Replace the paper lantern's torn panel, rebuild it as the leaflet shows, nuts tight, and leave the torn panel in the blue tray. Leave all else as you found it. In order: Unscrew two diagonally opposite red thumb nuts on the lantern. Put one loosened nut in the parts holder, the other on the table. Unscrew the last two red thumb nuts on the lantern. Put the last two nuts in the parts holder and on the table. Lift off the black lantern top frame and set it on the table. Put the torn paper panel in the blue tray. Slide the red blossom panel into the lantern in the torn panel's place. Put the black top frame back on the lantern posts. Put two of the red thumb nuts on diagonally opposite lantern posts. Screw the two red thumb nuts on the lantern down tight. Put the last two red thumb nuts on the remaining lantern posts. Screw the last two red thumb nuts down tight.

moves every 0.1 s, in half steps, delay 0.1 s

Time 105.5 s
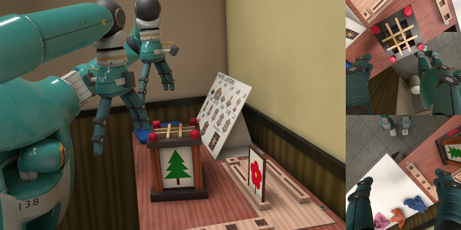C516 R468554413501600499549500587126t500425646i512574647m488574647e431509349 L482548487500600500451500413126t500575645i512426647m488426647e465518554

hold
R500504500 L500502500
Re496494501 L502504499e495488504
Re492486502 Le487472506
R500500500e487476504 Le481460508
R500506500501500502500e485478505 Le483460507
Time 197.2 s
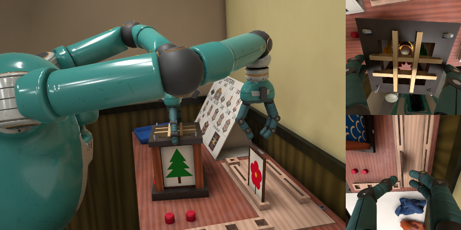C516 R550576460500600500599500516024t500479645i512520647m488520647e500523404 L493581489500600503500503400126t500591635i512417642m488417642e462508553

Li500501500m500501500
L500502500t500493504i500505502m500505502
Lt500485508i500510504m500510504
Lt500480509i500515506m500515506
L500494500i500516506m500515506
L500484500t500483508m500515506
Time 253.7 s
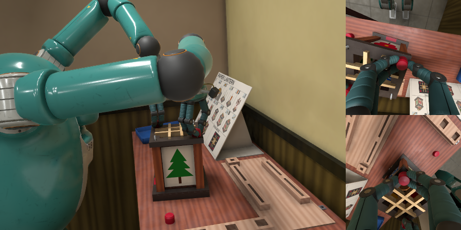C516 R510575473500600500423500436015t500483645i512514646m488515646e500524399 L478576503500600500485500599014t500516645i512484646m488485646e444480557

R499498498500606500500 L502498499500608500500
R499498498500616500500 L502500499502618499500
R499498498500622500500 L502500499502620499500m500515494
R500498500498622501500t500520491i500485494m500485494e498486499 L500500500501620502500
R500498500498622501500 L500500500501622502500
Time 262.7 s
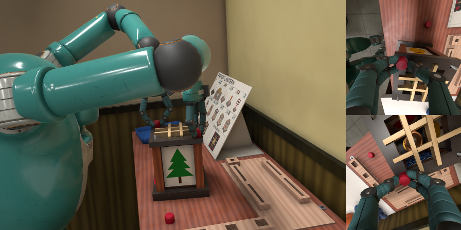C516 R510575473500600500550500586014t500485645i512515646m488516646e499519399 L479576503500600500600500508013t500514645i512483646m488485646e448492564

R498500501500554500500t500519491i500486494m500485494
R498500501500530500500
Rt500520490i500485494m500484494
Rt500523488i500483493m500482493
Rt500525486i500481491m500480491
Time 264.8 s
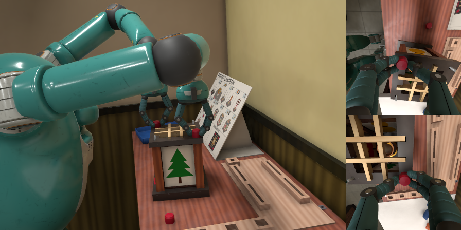C516 R509575473500600500600500508017t500483645i512517646m488517646e499517399 L479576503501600500599499516017t500517645i512482646m488484646e447491564

R500492500500488500500t500496500i500503500m500504500 L500490500500502500500t500503500i500496500m500496500
R498480501500486500500t500492500i500508500m500509500 L500480500500512500500t500509500i500492500m500492500
R498466501500478500500i500508500m500509500 L502464501500526500500t500509500m500491500
R498458494500466500500i500506500m500504500 L504456505500536500500t500506500i500497500m500495500
R489466478500458500500i500502500 L516466518500540500500e487496512
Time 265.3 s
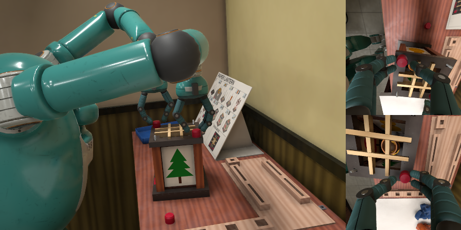C516 R509570473500600500597500524033t500475645i512524646m488526646e498514399 L479570503500600500600500505034t500526645i512475646m488475646e445489566

R476480461500454500500 L531482535500540500500m500501500e491508517
R463498438500450500500 L551498554500536500500e495522525
R451512421501444502500 L565512570500532500500e499530525
R444536408499442502500 L571536579502530499500
R442556404500442500500 L571556579502530499500
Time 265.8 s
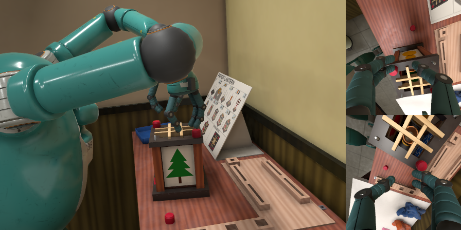C516 R500568458500600500576500565035t500474645i512526646m488526646e494515381 L491569516500600500596500472034t500527645i512475646m488475646e444496572

R447576413500442500500 L561578565500530500500
R455590426501442502500 L546592549500530500500
R469594451501442502500e479538456 L527598527502530499500
R481594472500442500500e492538479 L512596513501530498500
R490592488500442500500 L503594503499530498500
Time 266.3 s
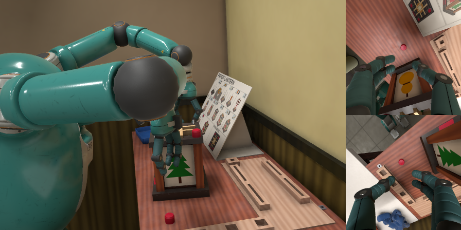C516 R489591439500600500531500595035t500474645i512526646m488526646e487525365 L504591529500600500585500447034t500527645i512475646m488475646e450511574

R495590497501444502500 L498592501500528500500
R500572500500452500500 L500572500500524500500
R500552500500464500500 L500552500500518500500e508524493
R500526500500480500500 L500528500499510498500
R500510500 L500510500
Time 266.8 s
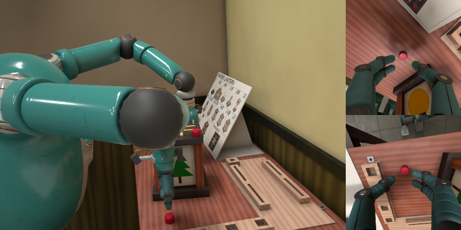C516 R488610438499600500489500599035t500474645i512526646m488526646e488534366 L504610530500600500571500430034t500527645i512475646m488475646e453520573

R500504500500498500500 L498506499
hold
hold
hold
R498514501 L499516498
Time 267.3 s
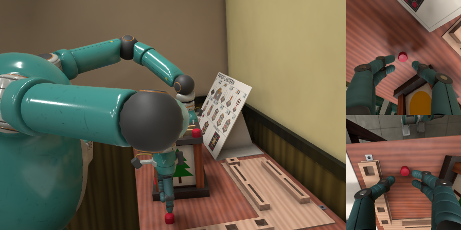C516 R488611438500600500487500599035t500474645i512526646m488526646e488535366 L504611529500600500571500429034t500527645i512475646m488475646e453520573

R496532501t500504500i500496500m500497500 L499532498t500496500i500503500m500503500
R497544503m500496500 L498544499t500495500i500504500m500504500
R501544502t500504500i500496500 L499542498
R500534500t500504500i500496500m500496500 L500532500t500495500i500504500m500504500
R500518500t500504500i500496500m500496500 L500518500t500495500m500504500
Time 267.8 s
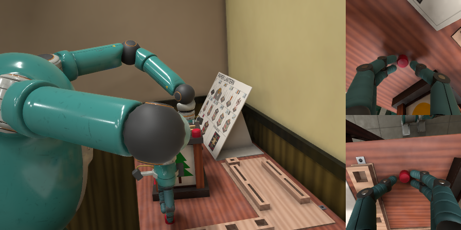C516 R488621439499600499487501599026t500479645i512521646m488522646e489541367 L504621529500600500571500429025t500521645i512479646m488479646e455526571

R500506500t500504500i500496500m500496500 Li500504500
Rt500504500i500496500m500496500 Lt500495500m500504500
Rt500499500i500496500m500496500 L500500500t500501500i500504500m500499500
Rt500501500i500499500m500501500 Lt500496499i500502500m500502500
R500500500502498499500t500509497i500494498m500494498 L500498500t500488495i500508497m500509497
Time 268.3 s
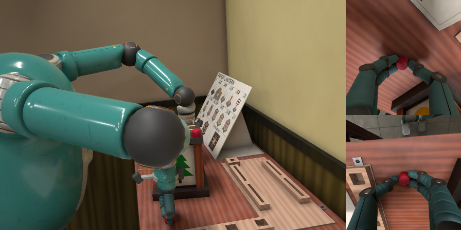C516 R488621439500600499487501599020t500480646i512517647m488518646e489541367 L504622529501600500571499429020t500518646i512482646m488481646e455527571

R500490500502488499500t500519492i500489495m500489495 L500488500500488500500t500479491i500514495m500515495
R500474500500474500500t500523489i500483493m500483494 L500474500500468500500t500484493i500511496m500511496
R500448500500450500500 L500450500500442500500i500512496m500513496
R500428500500428500500i500483493m500483494 L500428500500418500500t500485493i500513495e490450503
R502414499500416500500 L502412499500406500500t500483493i500514495m500514495e488438502
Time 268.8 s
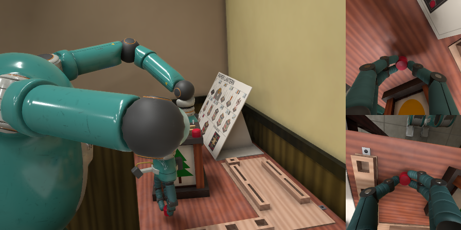C516 R488611439500600500453500588015t500485644i512516646m488517646e489534366 L504611529501600500593500463016t500515645i512483646m488482646e453520572

R500408500502410499500 L500406500500400500500t500481491i500516494m500516494e484438503
R501404502502408499500 L500402500500396500500t500479490i500517493m500518493e482440501
R500404506500410500500 L500402500500398500500e480440497
R496404522500410500500 L501402498500398500500e481440493
R490404545500408500500 L503404489500396500500e485442486
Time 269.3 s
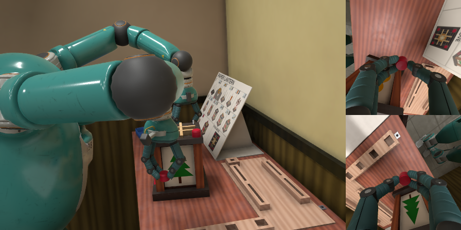C516 R487585441500600500403500525015t500484644i512516646m488517646e488519366 L504585529500600500585499552015t500515645i512483646m488483646e448503572

R484406572500408500500 L509406468500396500500e495444470
R479412592500410500500 L516412447500398500500e507446452
R476430603500408500500 L519430423500396500500e520452434
R474450604500408500500 L523452410499396498500e527462423
R478474588502414499500 L520476419499402498500e526474427
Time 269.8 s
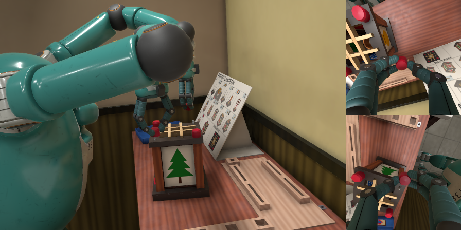C516 R481565465500600499417499444015t500484644i512516646m488517646e497512392 L507565513500600500506500600015t500515645i512483646m488483646e451490558

R484490565502420499500 L515490439499414498500e518480440
R491502538502440499500 L509500466498438501500
R495504518502462499500 L502504487498464501500
L501502498499484498500
R501500502500496500500
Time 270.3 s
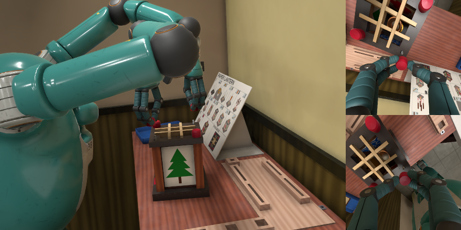C516 R479564474500600500451500413015t500484644i512516646m488517646e499513403 L510564504500600500458500591015t500515645i512483646m488483646e454487549

R500500500 L500500500
hold
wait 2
R502508499500496500500 L498508499500494500500
R506516498500492500500 L495516497500486500500
R509526495500488500500 L493526498500478500500
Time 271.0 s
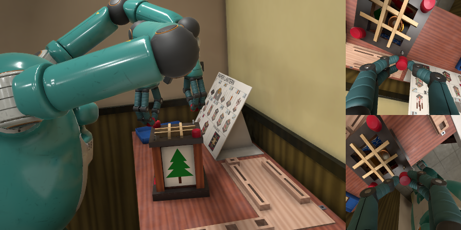C516 R479565474500600500453500412015t500484644i512516646m488517646e499515402 L509565504501600500456500590015t500515645i512483646m488483646e454487549

R511530495500488500500 L491530497500474500500
R507526496501490502500 L493526498500480500500
R504518499 L496520499500490500500
R502514499500498500500 L498514499
R500510500 L500510500
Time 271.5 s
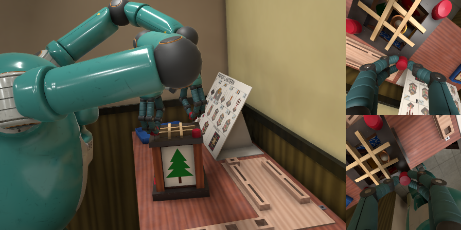C516 R481571473499600500461500408015t500484644i512516646m488517646e499519401 L508572504500600500442500581015t500515645i512483646m488483646e454488549

R500506500
L500502500
hold
hold
R500506500t500522489i500481492m500481492e499496498 L500506500t500477489i500518493m500520491
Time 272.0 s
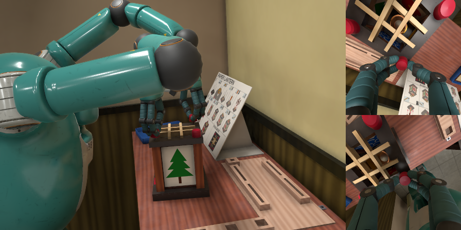C516 R481572473500600500461500408015t500484644i512516646m488517646e499519401 L508573504500600500442500581015t500515645i512483646m488483646e455489549

R500510500500504500500t500524488i500480491m500480491 L500510500498504501500t500476488i500520492m500522491
R500506500500524500500i500479491m500479491 L500508500498524501500t500475487m500522490
R499504498500550500500 L501504502500550500500
R501502498500582500500 L502502501501582502500
R501500498500608500500 L502500501501608502500
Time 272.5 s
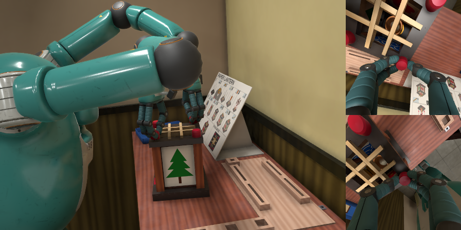C516 R481574473500600500431500428015t500484644i512516646m488517645e499519400 L508574504500600500475500597015t500515645i512484646m488483646e456492551

R501500498498618501500e497480497 L502500501500618500500
R501500496498622501500 L502498499500620500500
R499500496498620501500 L501498498502620499500
R499498498498622501500 L503498497502622499500
R498498499498622501500e495478497 L503500497501622502500e506518505
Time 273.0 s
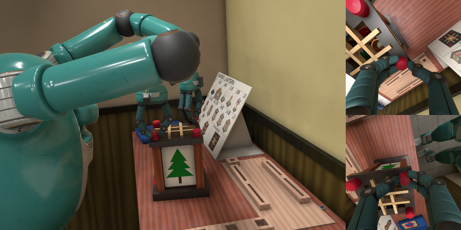C516 R481574472500600500404500529015t500485644i512516646m488517646e499515400 L509575504500600500574500567015t500515645i512484646m488483646e458499555

R498498499500622500500 L501500498501622502500
R498498499500620500500 L501500496500620500500
R498498499498620501500e494480502 L501500496500620500500
R498498501498620501500 L499500496500620500500
R498498501498622501500 L499500496500620500500
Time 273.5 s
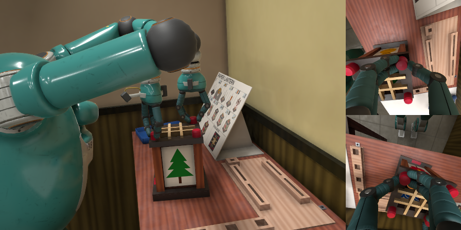C516 R480574472500600500484500599015t500484644i512516646m488517646e497509399 L509575503500600500593500462014t500515645i512484646m488483646e459504556

R498498501500620500500e494478502 L499500496500620500500
R499500502500622500500 L497500497500622500500
R499498502498620501500 L497500497500620500500e502512506
R499498502498616501500 L498500499500616500500
R499500502498588499500 L498500499500590500500
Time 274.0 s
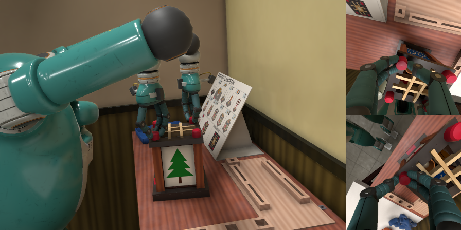C516 R480574473500600500580500559015t500484644i512515646m488516646e496504400 L508575502500600500509500400014t500515645i512484646m488483646e460509558

R501500502500558500500e494484502 L499500498500558500500
R501498502500544500500 L499500498500542500500
R500498500500540500500 L499500498498540501500
R501500502500540500500 L499500498498540501500
R501500502500546500500t500519492i500485495m500484494 L499500498500546500500t500481491i500515494m500516494
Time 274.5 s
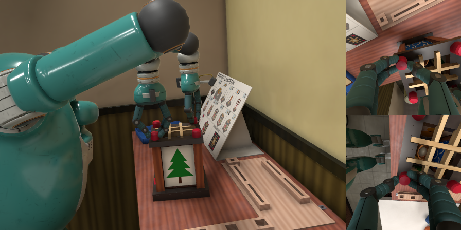C516 R480574473500600500598500518014t500484644i512515645m488516646e495502401 L508575502500600500464500407014t500515645i512484646m488483646e460511559

R501498502498572501500t500507497i500495498m500495498 L498500499500572500500t500493497i500505498m500506498
R502500501498598501500t500499500i500501500m500501500 L498500501501598502500t500501500i500499500m500499500
R502500501498592501500t500498500i500502500m500502500e492480507 L498500501501592502500t500502500i500498500m500499500
R500500500500566500500t500497500i500503500m500503500 L500500500498566501500t500503500i500497500m500497500
R500500500500514500500t500497500i500504500m500504500 L499500498498514501500t500504500i500497500m500496500
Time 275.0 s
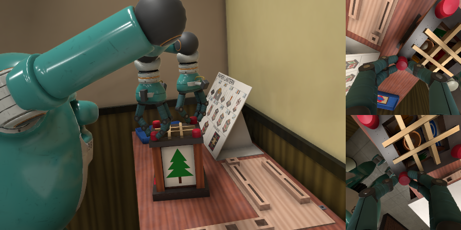C516 R480574474500600500587500450020t500481645i512517646m488519646e493498402 L507575503500600500412500452021t500518645i512480646m488480646e460513560

R499500498500462500500i500504500 L499500498500462500500t500506500i500496500m500495500
R499496496500418500500 L502496499500420500500i500497500e498482494
R499494496502392499500t500498500i500502500 L502494501500392500500m500499500
R501496498502382499500t500497500i500502500m500501500 L504494501500382500500
R501498498502380499500e507518496 L502498501500380500500t500501500
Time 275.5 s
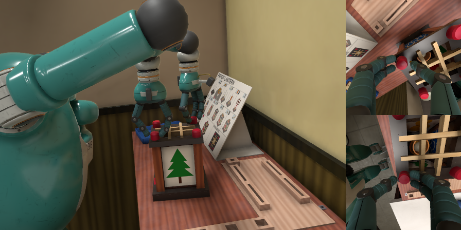C516 R480573473500600500598500521027t500478645i512522646m488522646e495502400 L508574503500600500467500406030t500524645i512477646m488476646e460510558

R501498498502380499500i500502501 L502498501500380500500e498480494
R501498498502380499500 L502498501502380499500
R502498499502380499500 L502496499501380498500
R502502499500380500500m500501500 L500502500499380498500
R502500501500378500500t500499501e506518500 L501500502500380500500
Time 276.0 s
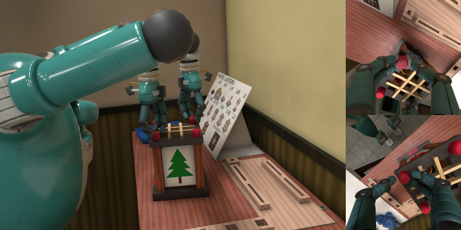C516 R480573472500600500525500597030t500476645i512524647m488523646e497508399 L508574503500600500570500429031t500524645i512477646m488476646e459506557

R502500501502380499500 L501498504500380500500
R502500499502380499500 L502500501499380498500e495476491
R502500499502378499500 L501500502499380498500
R502500501502378499500e503514503 L501498502500380500500
R501500502502380499500 L499500502500378500500
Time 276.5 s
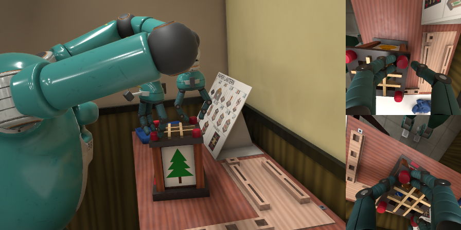C516 R481573473500600500424499565032t500475646i512524647m488524646e498513399 L509573503500600500595500531031t500524645i512477646m488476646e458500555

R501500502501380498500 L499500502500380500500
R501500502501378498500 L498500501499380498500
R501500502500380500500e504514505 L498500501499380498500e494472485
R499502502500380500500t500505500i500495500m500497501 L498502501500380500500t500497500i500503500m500503500
R499502502502378499500t500506500m500496501 L498502501500380500500t500496500i500504500m500504500
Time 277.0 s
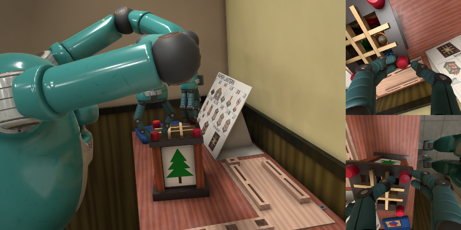C516 R481573473500600500408500460030t500476646i512523647m488523646e499517400 L508574504500600500514500599030t500524645i512477646m488477646e456494552

R499504502502384499500t500506500i500495500m500495500e503514503 L498502501499384498500m500504500
R499504502500404500500t500506500i500495500m500494500 L498502501499404498500t500496500i500504500m500504500
R498504501500430500500t500506500i500494500m500494500 L498504501500432500500t500496500i500504500m500504500
R500502500500462500500t500501500i500499500m500499500 L500502500500462500500i500504500m500504500
Rt500511495i500491497m500492497 Lt500496500i500499500m500499500
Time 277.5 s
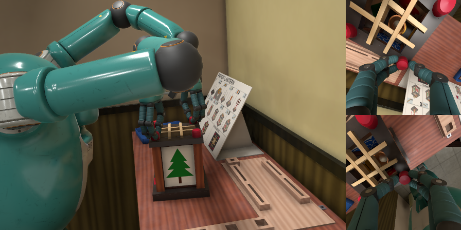C516 R481574473500600500461500408019t500482647i512518647m488518647e500520401 L508574503500600500443500582020t500519645i512482646m488481647e455490549

Rt500521489i500484493m500485493 Lt500495499i500503499m500504499
Rt500528484i500478490m500479490 Lt500485494i500511496m500512496
R502500499500504500500t500527485 L502500499500504500500t500477488i500520492m500521492
R502498499500524500500i500478490m500479491 L500500500500524500500t500475486i500521491m500522490
R502498499500550500500 L500500500500552500500t500474486i500521491m500522490
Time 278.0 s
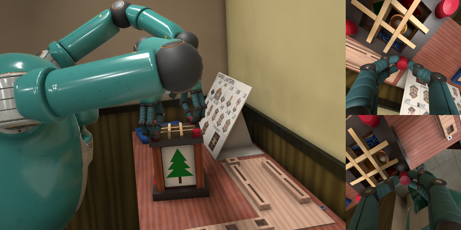C516 R481574473500600500455499411015t500485645i512517646m488516646e500520401 L508575504500600500448500585015t500516644i512484646m488483646e456490549

R501498498500584500500 L501500502501582502500m500521491
R501500498500608500500e496482495 L501498502501608502500t500475487
R501500498500618500500 L502498501501618502500
R501498498498620501500 L502500501500620500500
R501500498498620501500 L502500501500620500500e503520512
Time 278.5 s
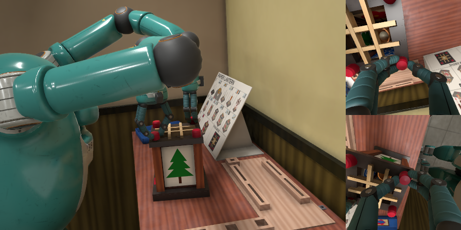C516 R481574473500600500401500484015t500485645i512517646m488516646e499517400 L508575504500600500539500592015t500516644i512484646m488483646e457497554

R499500498498620501500 L501498502501620502500
R499498498500620500500e495478497 L502500499502620501500
R497500497498622501500 L501500498500622500500
R498500499498622501500 L502498499500622500500
R498498499498622501500 L502500499500622500500
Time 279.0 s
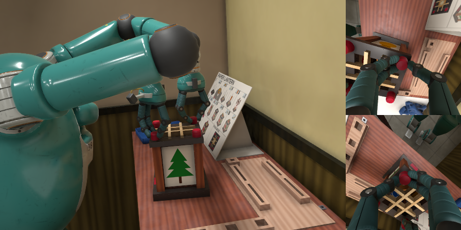C516 R481574472500600500442500582015t500485645i512517646m488516646e498512399 L509575504500600500600500506015t500516644i512484646m488483646e458503556

R496500499500620500500e494478500 L501500498500620500500e503514503
R496500499498622501500 L502500499500622500500
R498500501498622501500 L501500498500622500500
R498500501498620501500 L501500498500620500500
R498500501498620501500e493476504 L502500499499620498500
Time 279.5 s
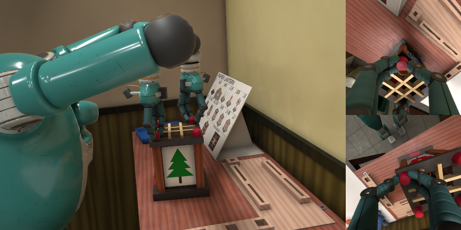C516 R480574472500600500548500588015t500485645i512517646m488516646e497508399 L509575503499600500549500413015t500516644i512484646m488483646e460508557

R498500501498620501500 L502500499499620498500
R499500502498622501500 L499500498500620500500
R499500502498622501500t500520491i500483494m500484494 L501500498500622500500t500481491i500515494m500516494e501510502
R501500502498622501500t500507497i500494498m500494498 L501500498500622500500t500493497i500505498m500506498
R501500502498616501500t500499500i500501500m500501500 L499500498500616500500t500501500i500499500m500499500
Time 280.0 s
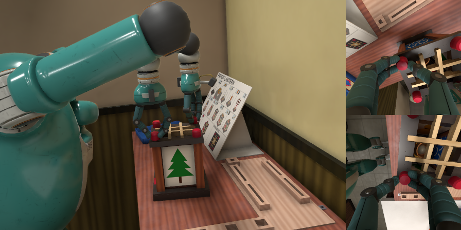C516 R480574473500600500600500496016t500484645i512517646m488516646e495502401 L508575503500600500444500417015t500516645i512484646m488483646e460511559

R500500500498598501500t500498500i500502500m500502500e493480504 L499500498498596501500t500502500i500498500m500498500
R499500498500566500500t500498500i500503500m500503500 L499500498498566501500t500503500i500497500m500497500
R499500498500512500500t500497500i500504500m500504500 L499500498500514500500t500503500i500496500m500496500
R501500498500462500500t500494500i500505500m500505500 L499500498500464500500t500505500i500496500m500495500
R502498499500420500500t500494500 L502498499500420500500i500496500
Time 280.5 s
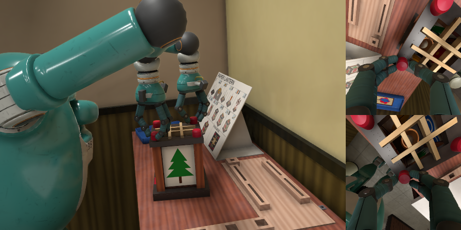C516 R480574473500600500592500461025t500479645i512522647m488521646e494500401 L508575503500600500418500442025t500521645i512479646m488478646e460513559

R502496499502392499500t500496500i500502500m500502500e507516496 L502496501500392500500m500498500e499482496
R500496500502380499500 L502496499500380500500
R499498498502378499500 L500496500500380500500t500501501i500499501
R501498498500380500500e505518496 L500496500499380498500
R501500498500380500500 L502500501499380498500
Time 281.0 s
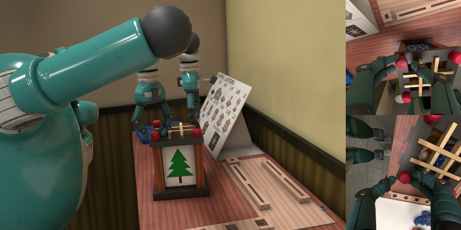C516 R480574472500600500579500561031t500475645i512524647m488523646e496505400 L508574503500600500510500401031t500524646i512476647m488476646e459509558

R502500499502380499500 L502500501500380500500
R502502499502380499500e506518498 L502500501500380500500e499480490
R502500499500378500500 L502498501500380500500
R502498499500380500500 L501500502500380500500
R502500501502378499500 L501500502500378500500
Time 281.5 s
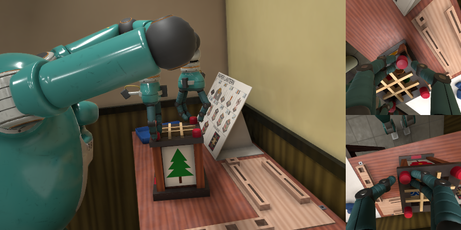C516 R480574472500600500480500598031t500475645i512524647m488523646e498511399 L509574503500600500593500464031t500525646i512476647m488476646e459504557

R502500501502378499500e502514501 L501500502500380500500e495476491
R502500501500380500500 L501500502500380500500
R501500502500380500500 L499500502500380500500
R501502502502380499500 L499500502500380500500
R501500504502378499500e502512501 L499498502500380500500
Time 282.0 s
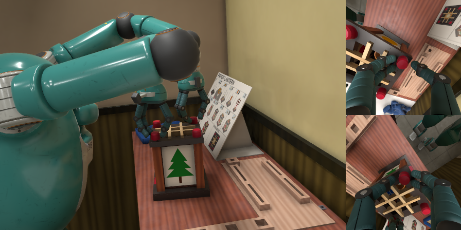C516 R481574473500600500403500525031t500475645i512524647m488523646e499516400 L509574504500600500573500568031t500525646i512476647m488476646e458499554

R501500502502378499500 L498500501500380500500
R499500502502380499500t500504500i500496500m500496500 L498502501501380498500t500495500i500505500m500504501e493470483
R499504502500380500500i500495500 L498504501500380500500t500494500i500506500
R498504501499384498500t500504500i500495500m500496500 L498502499500384500500t500494500i500506500m500505500
R498502501502406499500t500504500i500495500m500496500e501508502 L498502501499406498500t500494500i500506500m500506500
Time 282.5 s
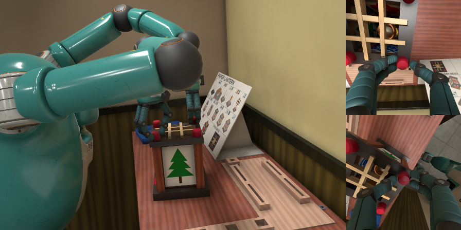C516 R481574473500600500434500425024t500479645i512520647m488520646e500520401 L508575504500600500472500596022t500520646i512481647m488480647e456492550

R498504501502430499500t500504500i500495500m500496500 L498502501499430498500t500497500i500503500m500506500
R500502500500462500500t500502500i500495500m500496500 L500502500500462500500t500500499i500500499m500506500
R500502500500486500500t500499500i500495500m500495500 Lt500493497i500505498m500504498
Rt500506498i500496499m500497499 Lt500482493i500514495m500511495
Rt500517493i500489495m500489496 L500502500500500500500t500473487i500520492m500518492
